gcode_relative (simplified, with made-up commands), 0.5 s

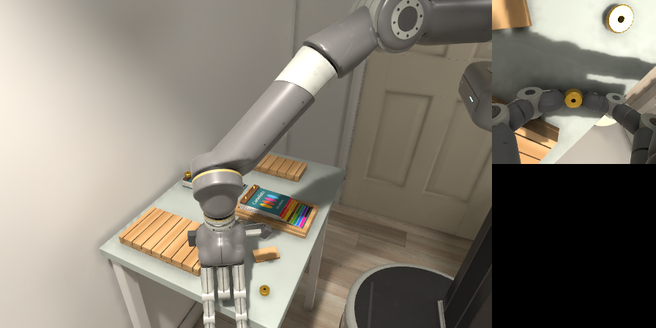R 591 460 4, 0 0 -100, -45 89 0, 21, tips 0 -24 158, 30 120 161, 0 20 160, -30 120 161. Base. Camera 368 869 599, 32 -79 -53, -93 -37 -1

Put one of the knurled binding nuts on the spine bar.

G91 G1 X0.0 Y0.0 Z0.0 A0.0 B0.0 C0.0 S2.7
M100 (thumb) 0.0 2.0 -1.9
M100 (index) 0.0 -7.1 6.0
M100 (middle) 0.0 -5.8 -3.2
M100 (ring) 0.0 -6.9 6.1
